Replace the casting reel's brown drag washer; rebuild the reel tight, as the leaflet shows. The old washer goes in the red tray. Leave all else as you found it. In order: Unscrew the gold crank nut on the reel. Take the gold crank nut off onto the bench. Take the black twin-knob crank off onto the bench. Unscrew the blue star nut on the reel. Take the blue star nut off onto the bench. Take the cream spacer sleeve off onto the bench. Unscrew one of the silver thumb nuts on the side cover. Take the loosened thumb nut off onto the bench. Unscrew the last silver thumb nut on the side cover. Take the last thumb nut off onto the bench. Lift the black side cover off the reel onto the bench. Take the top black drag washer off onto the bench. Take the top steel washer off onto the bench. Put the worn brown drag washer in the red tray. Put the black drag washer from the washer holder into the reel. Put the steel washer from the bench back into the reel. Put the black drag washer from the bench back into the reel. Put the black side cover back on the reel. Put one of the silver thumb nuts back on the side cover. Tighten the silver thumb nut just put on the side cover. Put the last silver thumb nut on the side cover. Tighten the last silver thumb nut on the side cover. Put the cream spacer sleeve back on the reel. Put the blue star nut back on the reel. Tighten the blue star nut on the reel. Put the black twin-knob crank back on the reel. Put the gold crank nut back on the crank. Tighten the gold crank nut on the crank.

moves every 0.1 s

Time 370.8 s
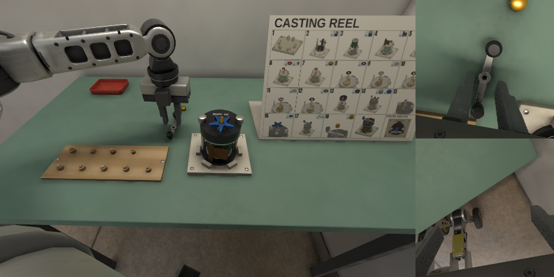C544 R617531278500600500593500463110e624504211 L475579345500600500600500493027e410525313 E522545

L500514500e499502499
L500508500e500500500
L500503500e500500500
Le500500500
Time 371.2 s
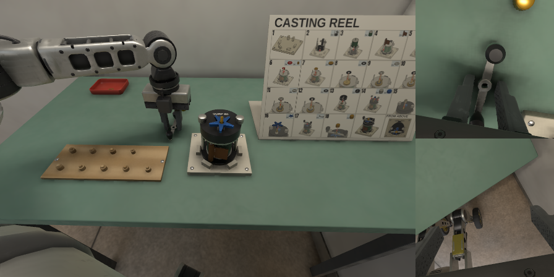C544 R617531278500600500593500463110e624504212 L475584345500600500600500493027e410525313 E522545

hold
L500501500500500500473
hold
L500500500
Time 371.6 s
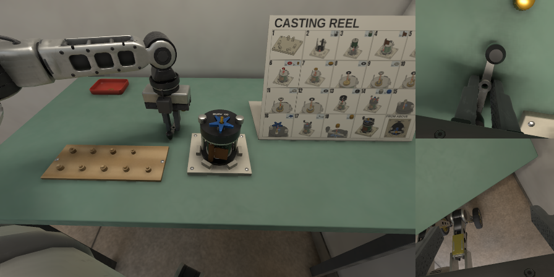C544 R616531278500600500593500463110e624504212 L475584345500600500600500493016e410526313 E522545

hold
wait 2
L500490500
L501479499500501500500
L504467496500507500500
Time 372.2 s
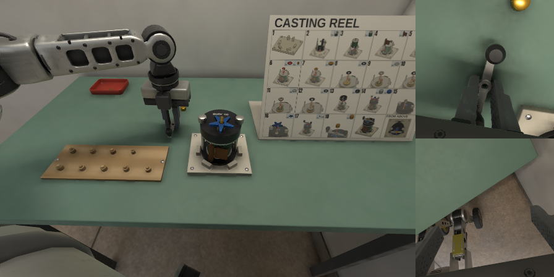C544 R617531278500600500593500463110e624504211 L475579345500600500600500492016e410524313 E522545

L509459492500514500500
L516456485500517500500
L522457479500519500500e515480506
L527460474500520500500
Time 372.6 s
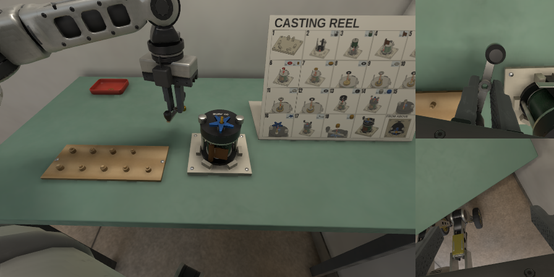C544 R617531278500600500593500463110e624504212 L482561339500600500595500468016e414517315 E522545

L531465471500520500500
L534472468499520500500
L536477467499519500500
L536483467500518500500e531484507
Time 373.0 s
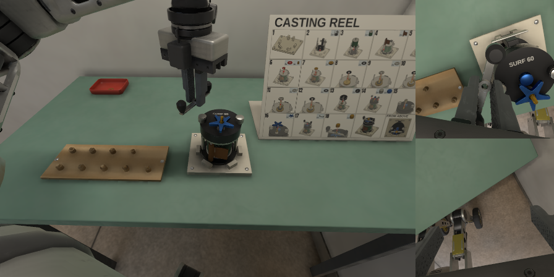C544 R617531278500600500593500463110e624504212 L496548325500600500581500442016e427510319 E522545

L533490470500517500500
L524499478500512500500
L514505487499508499500
L506504494
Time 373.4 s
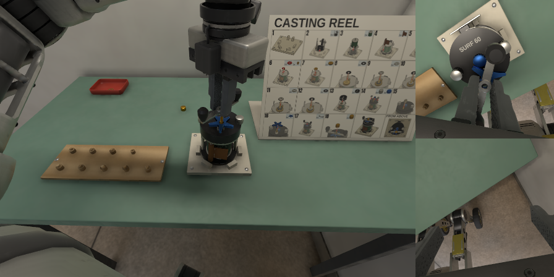C544 R616531278500600500593500463110e624504212 L507546315500600500568500427016e437507321 E522545

hold
hold
hold
L500505501
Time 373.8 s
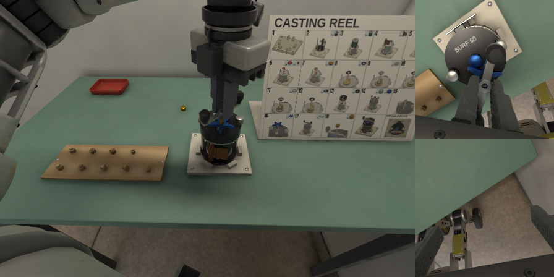C544 R617531278500600500593500463110e624504212 L507547315500600500568500426016e437508321 E522545

L499510500
L499511500
L500509500
L500507500
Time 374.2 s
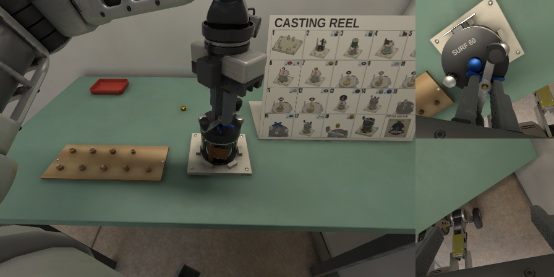C544 R617531278500600500593500463110e624504212 L507551315500600500568500426016e437510322 E522545

L500505500
hold
L500501500
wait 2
L500501500500500500511
hold
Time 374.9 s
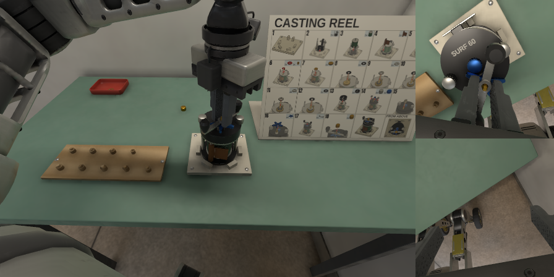C544 R617531278500600500593500463110e624504212 L507552315500600500568500426026e436510322 E522545

hold
hold
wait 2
L499488500
L498476502500498500500
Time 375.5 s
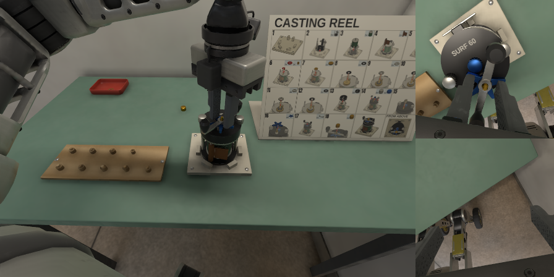C544 R617531278500600500593500463110e624504211 L507550315500600500568500426027e436510321 E522545

L495469511500487500500
L490467522500474501500e493478492
L482472536500462501500e486476489
L477481546500454500500e483481489
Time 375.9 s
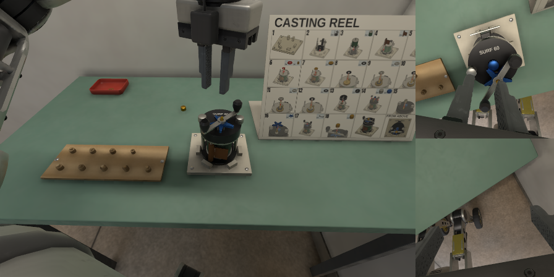C544 R616531278500600500593500463110e624504212 L502537324500600500589500455027e433501318 E522545

L475493551500450500500e485490492
L474503552501450500500e488499496
L474514551501450500500e491506500
L476523548500450500500e495509502
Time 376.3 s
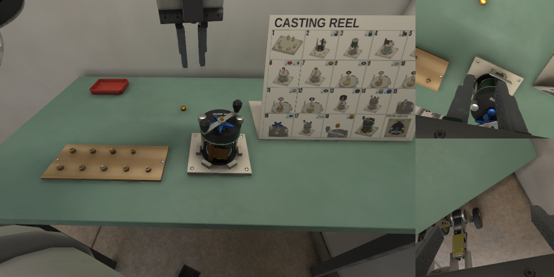C544 R616531278500600500593500463110e624504212 L491537346500600500596500529027e428500316 E522545

L478532544500450501500
L481539539501450501500
L484547532501450500500
L488551525501451500500
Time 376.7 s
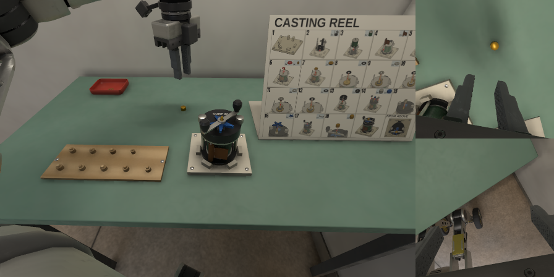C544 R617531278500600500593500463110e624504212 L483554364500600500548500588027e427507318 E522545

L492551516500454500500
L495547509500459500500
L497535504501469500500
L500523502501480500500
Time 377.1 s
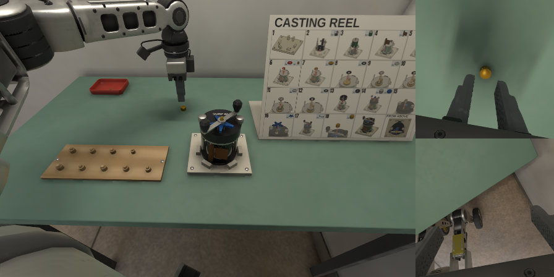C544 R617531278500600500593500463110e624504211 L480573369500600500490500599027e427515320 E522545

L501511500500490500500
hold
hold
hold
L500500500
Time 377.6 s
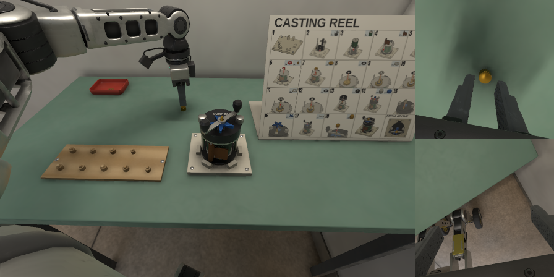C544 R617531278500600500593500463110e624504212 L480576369500600500481500598027e427517320 E522545

L500505500
L500514500e500502500
L500518500
L500514501
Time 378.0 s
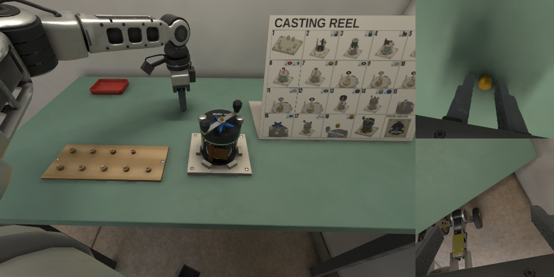C544 R616531278500600500593500463110e624504212 L480581369500600500481500598027e427518321 E522545

L500509501
hold
hold
L500500500500500500473
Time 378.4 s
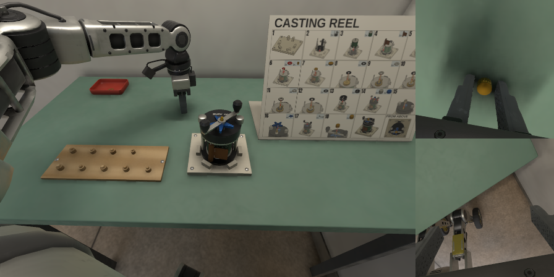C544 R617531278500600500593500463110e624504212 L480584369500600500481500598027e427519321 E522545

hold
hold
hold
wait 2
L500490499
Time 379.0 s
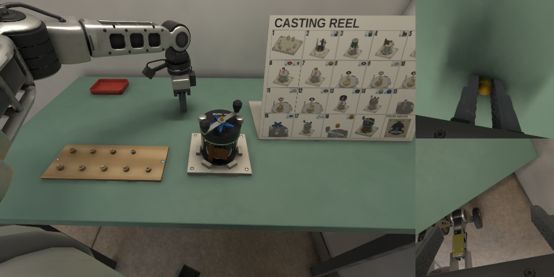C544 R617531278500600500593500463110e624504211 L480583369500600500481500598017e427519321 E522545

L500478499500497500500
L502466497500485500500
L503458494500472500500
L506451488500461500500e500475495
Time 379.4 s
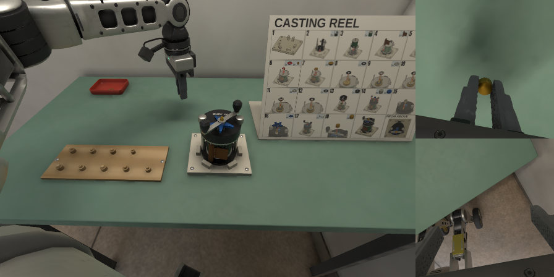C544 R617531278500600500593500463110e624504211 L481567367500600500453500588017e426514320 E522545

L509449481500455500500e501472494
L513452474500452501500e501475493
L516457468499451500500e501477493
L519464462499451500500e502478493
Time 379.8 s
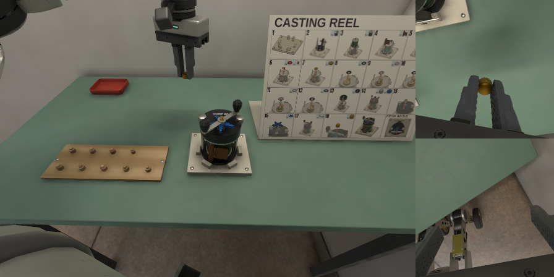C544 R616531278500600500593500463110e624504212 L487547355500600500406500535017e426502317 E522545

L522471458500452500500e503478492
L524478454500451500500e505479492
L524485452499451499500e506480492
L525493450499451499500e509480492
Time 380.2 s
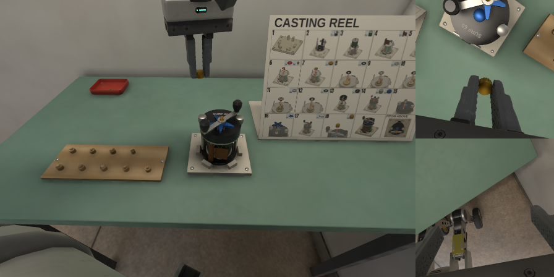C544 R617531278500600500593500463110e624504212 L497538334500600501407500464017e429493313 E522545

L525500450500452500500e512481493
L522509456500455500500e513484494
L518516464499460499500e512488495
L512518477499470499500
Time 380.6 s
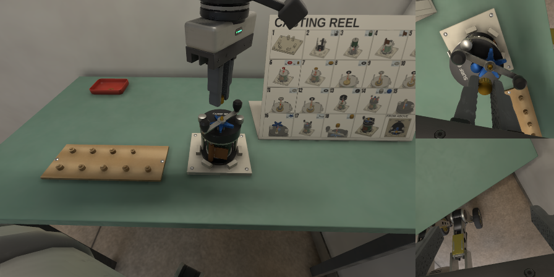C544 R617531278500600500593500463110e624504212 L506543316499600500446500416017e434485310 E522545

L506516489500481500500
L502510497500490500500
hold
hold
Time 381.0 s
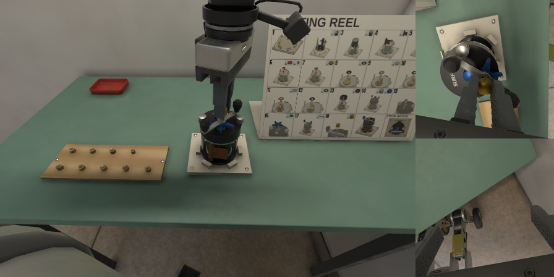C544 R617531278500600500593500463110e624504212 L507546315499600500458500409017e436485310 E522545

hold
L500503500
L500507501
L499508501
L499505500
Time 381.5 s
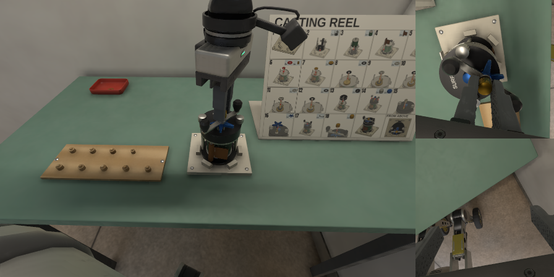C544 R616531278500600500593500463110e624504212 L507548315500600500457500410017e436486311 E522545

L500503500
L500501500500500500500
hold
hold
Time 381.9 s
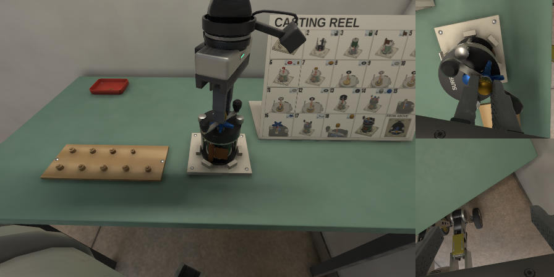C544 R617531278500600500593500463110e624504212 L507549315500600500457500409017e436486311 E522545

L500501500500524500500
L500501500500548500500e498510507
L500501500500556500500
L499501500500557500500
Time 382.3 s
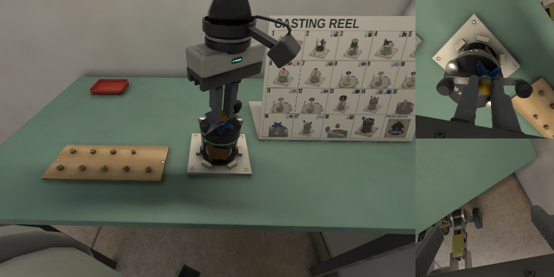C544 R617531278500600500593500463110e624504212 L507549315500600501410500456017e435490314 E522545

L499501500499557500500e498512506
L499501500500557500500
L499501500500556500500
L499501500500556501500
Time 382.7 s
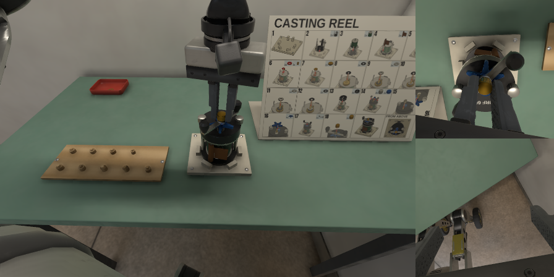C544 R617531278500600500593500463110e624504212 L507549315501600500408500539017e435495316 E522545

L499501500500557501500e501509504
L499501500500557501500
L499501500500556501500
L499501500500557501500e501510504
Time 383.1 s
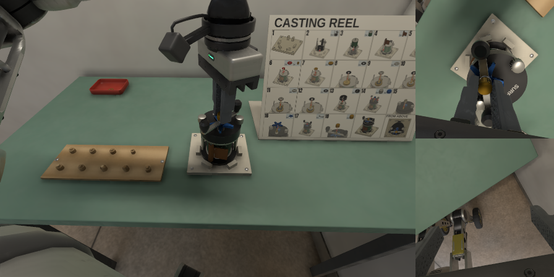C544 R617531278500600500593500463110e624504212 L507549315500600500469500595017e435500318 E522545

L499501500500557501500
L499501500500556500500
L499501501500556500500e501508503
L499501501500557501500
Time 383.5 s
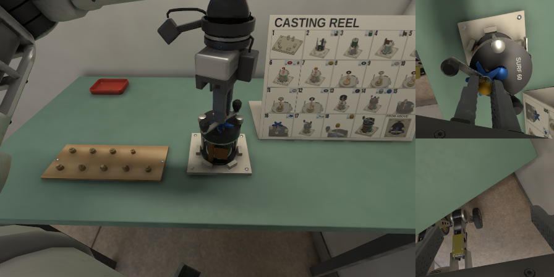C544 R616531278500600500593500463110e624504212 L507549315500600500551500586017e436504320 E522545

L499501500500557501500
L499501501500557500500e501507502
L499501501500557500500
L499501501500556500500
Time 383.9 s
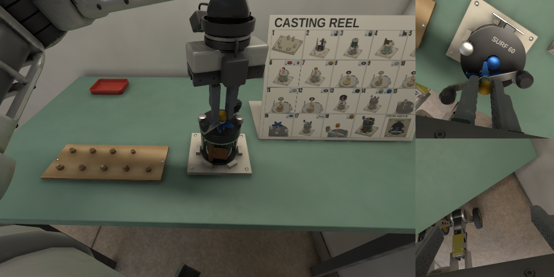C544 R617531278500600500593500463110e624504212 L507549315500600500599500517017e436508321 E522545

L499501501500556500500
L499501501500557500500e501507502
L499501501501557500500
L500501501501556500500e500500500
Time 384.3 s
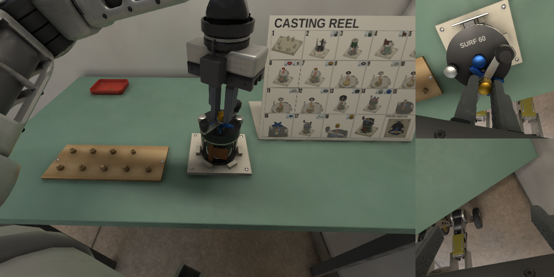C544 R616531278500600500593500463110e624504212 L507549315500600500577500437017e437512322 E522545

L500501501500556500500e500496499
L500501501500553500510
L499501500500533500500
L500501500500512500500
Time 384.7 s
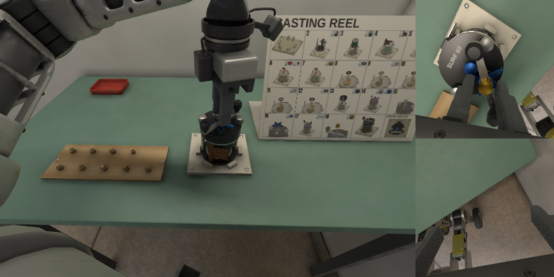C544 R617531278500600500593500463110e624504211 L507550315500600500527500404027e437512322 E522545

hold
L500499500500496500500
L500500500500475500500e498493498
L500500500500453500500
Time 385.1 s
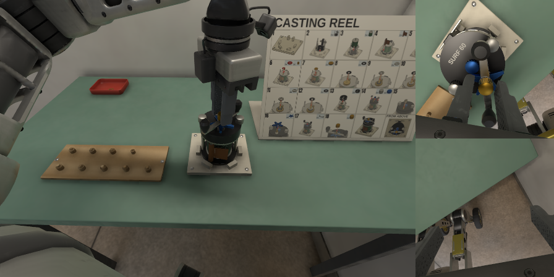C544 R617531278500600500593500463110e624504212 L507550315500600500550500413027e437511322 E522545

L500499500500444500500
L500499500500442500500e498492498
L500500500500442500500
L500500500500442500500e498490497
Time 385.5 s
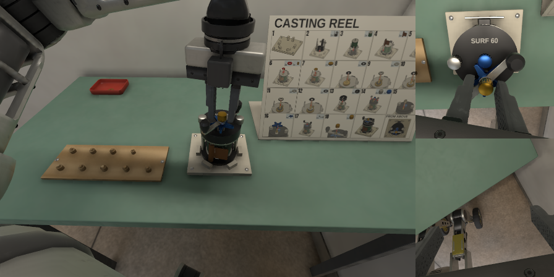C544 R616531278500600500593500463110e624504212 L507550315500600500598500482027e436507321 E522545

L500501500500442500500
L500500500500442500500
L500500500500442500500e498489496
L500499500500441500500
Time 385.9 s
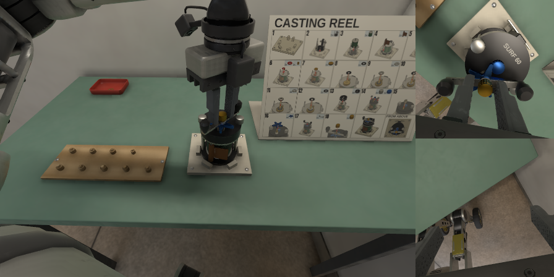C544 R617531278500600500593500463110e624504211 L507550315500600500576500565027e435503319 E522545

L500499500500441500500
L500500500500442500500e499490496
L500500500500442500500
L500500499500442500500e499488495
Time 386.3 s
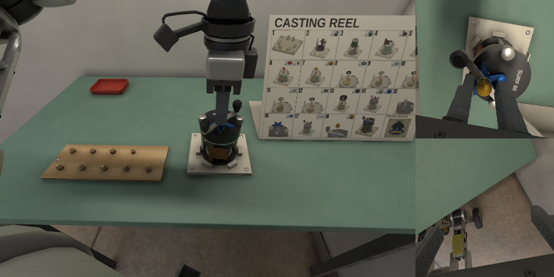C544 R617531278500600500593500463110e624504212 L507549315500600500498500600027e435499318 E522545

L500500500500442500500
L500500500500442500500
L500500500500442500500e500488494
L500500500500442500500
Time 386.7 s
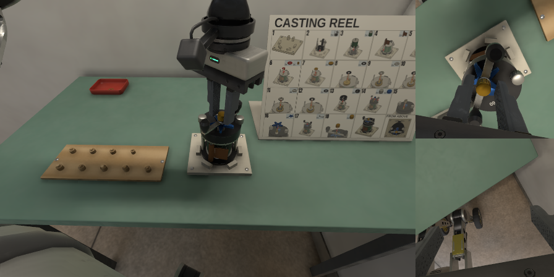C544 R617531278500600500593500463110e624504211 L507549315500600500422500562027e435494315 E522545

L501499500500442500500
L500500500500442500500e500487493
L500500500500442499500
L500500500500442499500e500486492
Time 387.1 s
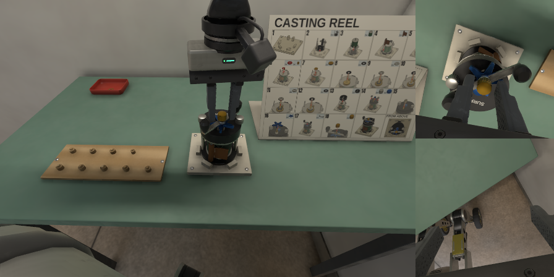C544 R617531278500600500593500463110e624504212 L507549315500600500402500480027e435488313 E522545

L500500500500442500500
L500500500500442500500
L500500500500442500500e503485489
L500500500500446500500
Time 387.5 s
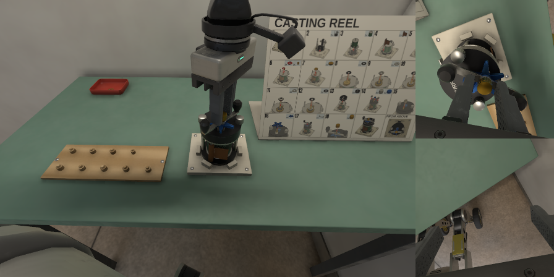C544 R617531278500600500593500463110e624504211 L507549315500600500453500412027e436482309 E522545

L500499500500466500500
L500500500500488500500
hold
L500500500
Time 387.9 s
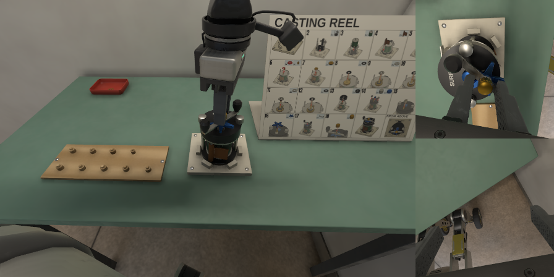C544 R617531278500600500593500463110e624504212 L507549315500600500471500404027e437480307 E522545

L500500500500500500473
hold
hold
hold
L500500500500505500500
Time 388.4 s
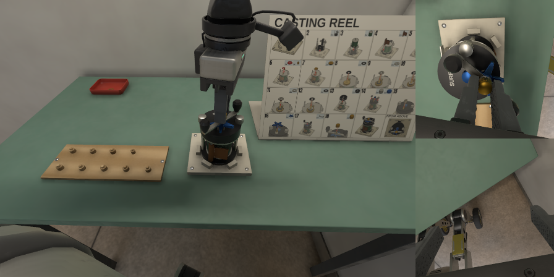C544 R616531278500600500593500463110e624504212 L507549315500600500472500404017e437480307 E522545

L500500500500525500500
L500500500500546500500e497511508
L500500500500555500500
L500500500500557500500
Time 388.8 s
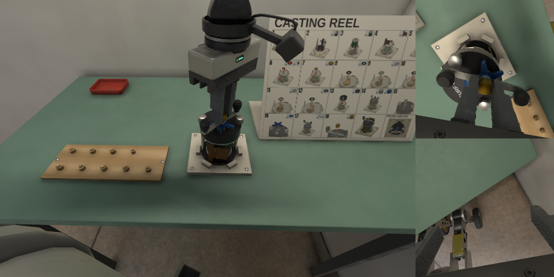C544 R616531278500600500593500463110e624504212 L507549315500600500424500435017e436484310 E522545

L500500500500557500500e498513508
L500500500499557500500
L500500500500558500500e499512507
L500500500500558500500
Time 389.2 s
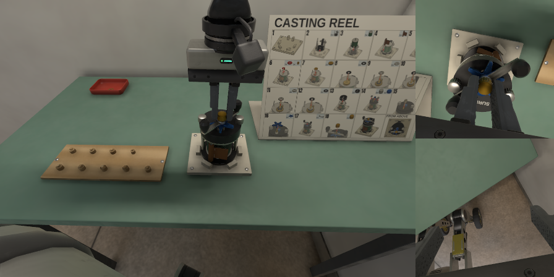C544 R617531278500600500593500463110e624504211 L507549315500600500401500517017e435490314 E522545

L500500500500557500500
L500500500500557500500e501510505
L500500500500558500500
L500500500500558500500
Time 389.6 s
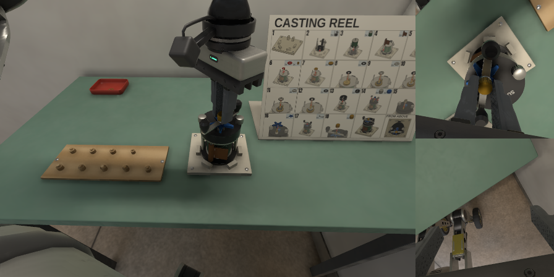C544 R617531278500600500593500463110e624504212 L507550315500600500449500586017e435495316 E522545

L500500500500558500500e501511505
L500500500500557500500
L500500500500557500500e501507503
L500500500500558500500
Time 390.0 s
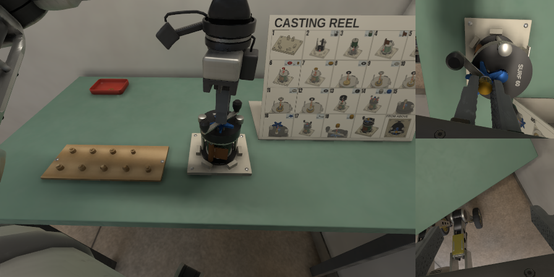C544 R617531278500600500593500463110e624504212 L507550315500600500533500594017e435500318 E522545

L500500500500558500500
L499500500500557500500
L499500500500557500500e501508503
L500500500500558500500
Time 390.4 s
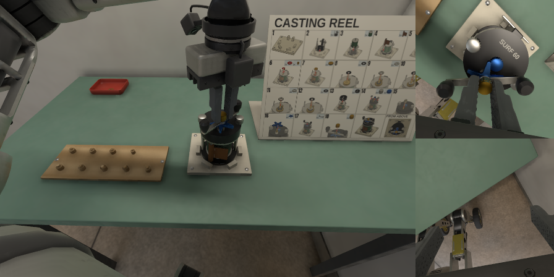C544 R616531278500600500593500463110e624504212 L507550315500600500593500536017e436505320 E522545

L500500500500558500500
L499500500500558500500e501508502
L499500500500558500500
L500500500500557500500
